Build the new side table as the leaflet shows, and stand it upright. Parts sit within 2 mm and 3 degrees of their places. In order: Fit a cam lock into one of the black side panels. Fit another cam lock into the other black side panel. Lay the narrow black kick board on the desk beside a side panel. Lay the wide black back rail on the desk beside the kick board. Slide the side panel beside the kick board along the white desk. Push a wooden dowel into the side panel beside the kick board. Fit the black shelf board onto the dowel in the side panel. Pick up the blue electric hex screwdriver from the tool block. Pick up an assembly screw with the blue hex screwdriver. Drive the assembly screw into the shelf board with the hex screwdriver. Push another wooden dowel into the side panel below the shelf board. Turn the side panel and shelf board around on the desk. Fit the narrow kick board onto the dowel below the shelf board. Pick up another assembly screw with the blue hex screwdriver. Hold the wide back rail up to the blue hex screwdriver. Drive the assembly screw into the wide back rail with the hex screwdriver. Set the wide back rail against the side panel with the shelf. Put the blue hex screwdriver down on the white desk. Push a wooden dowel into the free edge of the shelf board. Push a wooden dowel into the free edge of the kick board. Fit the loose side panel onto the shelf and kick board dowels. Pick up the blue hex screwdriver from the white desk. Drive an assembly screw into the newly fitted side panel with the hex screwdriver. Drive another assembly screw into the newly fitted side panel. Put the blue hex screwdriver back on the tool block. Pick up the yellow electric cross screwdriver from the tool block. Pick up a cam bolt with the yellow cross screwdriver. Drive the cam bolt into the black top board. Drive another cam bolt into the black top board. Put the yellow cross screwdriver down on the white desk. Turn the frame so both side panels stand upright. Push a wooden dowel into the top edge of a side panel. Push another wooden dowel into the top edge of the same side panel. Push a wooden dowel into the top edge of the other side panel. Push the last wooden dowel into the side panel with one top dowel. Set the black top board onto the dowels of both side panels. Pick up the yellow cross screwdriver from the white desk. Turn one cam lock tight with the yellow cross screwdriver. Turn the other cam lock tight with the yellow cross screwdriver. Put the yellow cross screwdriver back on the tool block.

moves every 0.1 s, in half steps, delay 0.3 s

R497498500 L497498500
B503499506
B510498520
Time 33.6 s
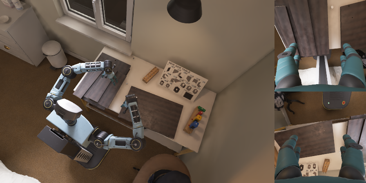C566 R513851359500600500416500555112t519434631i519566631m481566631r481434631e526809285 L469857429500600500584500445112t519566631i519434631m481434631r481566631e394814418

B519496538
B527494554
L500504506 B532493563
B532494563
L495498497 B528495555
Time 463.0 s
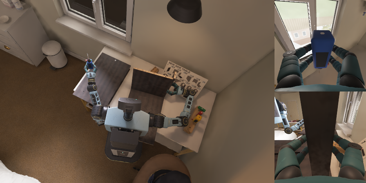C566 R607882424403500526526500597059t518462630i519537631m481537631r481462631e627876341 L422863468488474596401502488034t518527631i519477629m481476629r481527632e451910349

hold
R494500500
R493502498
hold
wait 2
R494500500
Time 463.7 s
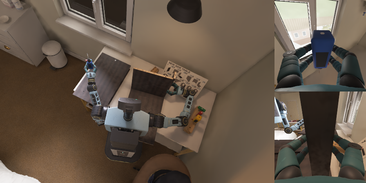C566 R607883424403500526526500597059t518462630i519537631m481537631r481462631e627876341 L422863468488474596401502488034t518527631i519477629m481476629r481527632e451910349

hold
hold
R494502500
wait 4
R494502500
hold
R496504498
R497504497
hold
R497504497
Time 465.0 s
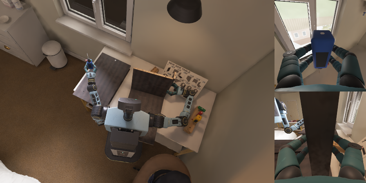C566 R607884424403500526526500597059t518462630i519537631m481537631r481462631e627876341 L422863468488474596401502488034t518527631i519477629m481476629r481527632e451910349

R497506500
R499506498
R499506498
R499508498
R499508498497500500500
R499510498496502501500 L499498498
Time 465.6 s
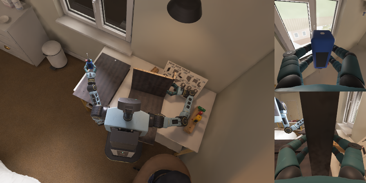C566 R607884424403500526526500597059t518462630i519537631m481537631r481462631e626876341 L422863468488474596401502488034t518527631i519477629m481476629r481527632e451910349

R499510498494502502500
R499510498494502502500
R497510497
R499512498501500502500
R499512498506500500500
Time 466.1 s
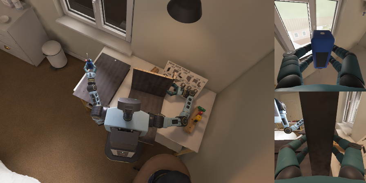C566 R607885424404500527527501596059t518462630i519537631m481538631r481462631e626877341 L422863468488474596401502488034t518527631i519477629m481476629r481527632e451910349

R499512498510502499500
R499512498513502497500
R499514498
R500514500503502497500
R500514500494500500500
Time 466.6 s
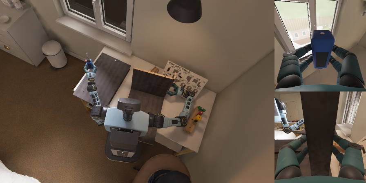C566 R607885424404498527527498596059t519462630i519538631m481537631r481462631e626877341 L422863467488474596401502488034t518527631i519477629m481476629r481527632e451910349

R500512500490500501500t500541484i500440465m500441465r500561465
R500512497487500500500
R500512497486500502500
R502500499503500500500
hold
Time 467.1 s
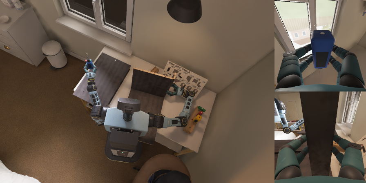C566 R607886424404499528528500596059t519462630i519537631m481537631r481462631e626877341 L421863468488474596401502488034t518527631i519477629m481476629r481527632e451910349

hold
hold
hold
hold
R499506498
R499512498
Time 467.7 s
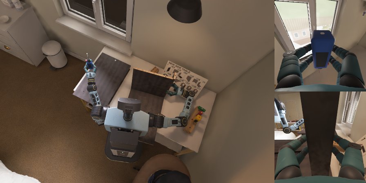C566 R607886424404499528528500596059t519462630i519538631m481537631r481462631e626877341 L422863468488474596401502488034t518527631i519477629m481476629r481527632e451910350

R499516498
R502520499
R502524499
R502528499
R500528500
R500530500
R500530500
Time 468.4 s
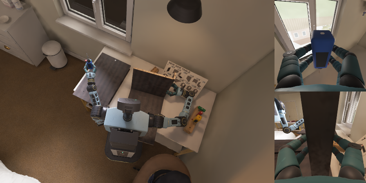C566 R607886424404498528528499596059t519462630i519538631m481537631r481462631e625878342 L421863467488474596401502488034t518527631i519477629m481476629r481527632e451910349

R502532499
R500532500
R501534502
R501536502
R503536500
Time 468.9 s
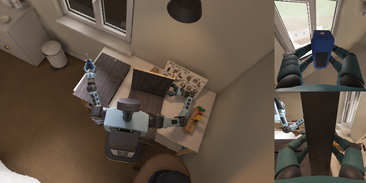C566 R607888424404498528528499596059t520462630i519538631m481537631r481462631e625878342 L421863467488474596401503488034t518527631i519477629m481476629r481527632e451910349

R502538499
R503502500497500500500
R505504503498500501500
hold
R504506502501500502500
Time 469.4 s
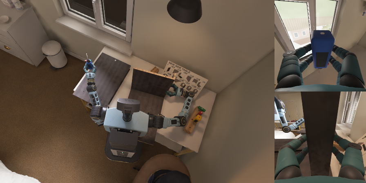C566 R607888424404498528528498596059t520463630i519538631m481537631r481462631e625879343 L421863467488474596401503488034t518527631i519477629m481476629r481527632e451910349

hold
hold
R502500499
hold
hold
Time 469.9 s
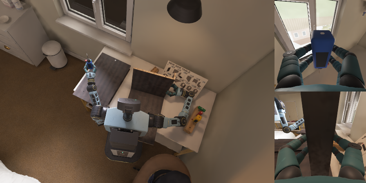C566 R607888424404498528528499596059t520462630i519538631m481537631r481462631e625879342 L421863467488474596401502488034t518527631i519477629m481476629r481527632e451910350

hold
R500498497500500500500
hold
hold
hold
R499498498500500500500
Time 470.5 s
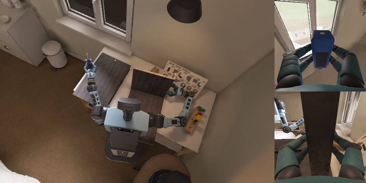C566 R607888424404498528528499596059t519462630i519538631m481537631r481462631e625879341 L422863468488474596401502488034t518527631i519477629m481476629r481527632e451910350

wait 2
R500498497
Rt499534490i500447476m500448476r500553476
Rt500514498i500477496m500478496r500523496
Rt500499500i500501500m500501500r500499500
Rt500497500i500503500m500503500r500497500
Rt500496500i500504500m500504500r500496500
Rt500488500i500513500m500513500r500488500 Lt501459479i499551455m499551456r499444459
Rt500488501i500511500r500488500
